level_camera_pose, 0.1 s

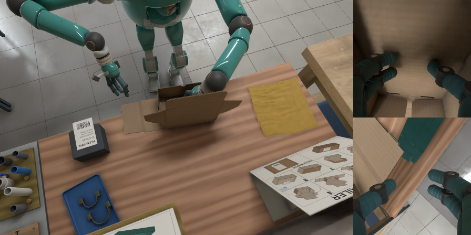R -232 842 442, 30 82 -48, -72 53 46, 42, tips 0 -30 146, 12 29 146, -12 29 147. L 61 843 373, -34 94 1, 17 7 -98, 40, tips 0 29 145, 12 -27 147, -12 -28 147. Base. Camera 1646, 1 93 36, 100 -1 0
R442711361530582452428553546042t500500500i500500500m500500500 L515711343466594501517507402040t500500500i500500500m500500500 B500500500

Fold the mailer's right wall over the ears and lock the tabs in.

R442711360530582452428553545048t500496500i500504500m500504500 L515715343466594502517508402047t500505502i500497501
